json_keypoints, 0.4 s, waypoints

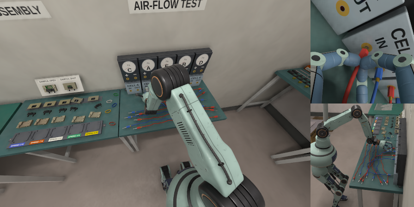R 643 163 45, 94 0 -34, 17 -86 47, 2, tips 0 -12 133, 4 2 130, -10 5 133. Base. Head -10 54. Camera 43 197 693, 58 -10 -81, -17 -98 0
{"arm": {"points": [530.2, 163.4, 86.6, 640.9, 172.5, 39.9, 644.7, 153.1, 50.5], "thumb": [0.0, -11.7, 132.8], "index": [3.7, 2.1, 130.3], "middle": [-10.4, 5.3, 133.3]}, "base": [0.0, 0.0, 0.000], "head": [-0.175, 0.943]}

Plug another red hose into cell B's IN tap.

{"arm": {"points": [555.0, 163.1, 85.3, 666.2, 171.1, 39.8, 669.5, 153.8, 49.2], "thumb": [0.0, -1.1, 126.3], "index": [-6.3, -3.4, 123.4], "middle": [4.2, -2.7, 123.4]}, "base": [-0.2, 0.0, 0.000], "head": [-0.177, 0.940]}
